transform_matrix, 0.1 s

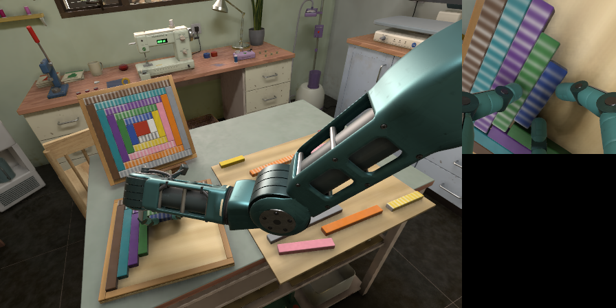R 569 204 40, 21 -10 -97, -87 42 -24, 43, tips 0 -30 153, 26 15 152, -26 15 153. Base. Camera 73 330 583, 64 -48 -60, -64 -76 -7
matrix: -0.435 -0.875 0.212 0.569 -0.900 0.423 -0.103 0.204 0.000 -0.236 -0.972 0.040; gripper: 0.043; thumb: 0.000 -0.030 0.153; index: 0.026 0.015 0.152; middle: -0.026 0.015 0.153
base: 0.000 0.000 0.000

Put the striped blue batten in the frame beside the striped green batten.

matrix: -0.437 -0.874 0.214 0.571 -0.900 0.424 -0.104 0.204 0.000 -0.238 -0.971 0.040; gripper: 0.042; middle: -0.025 0.014 0.152
